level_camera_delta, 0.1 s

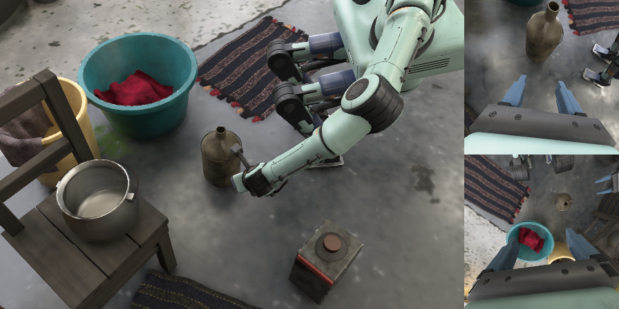R -28 504 1001, 0 100 0, 5 0 -100, 94. L 48 940 628, -13 81 57, 92 -11 37, 60. Camera 1218, 1 80 60, 100 -1 0

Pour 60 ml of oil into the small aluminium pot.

R500500500 L465510561517512515500
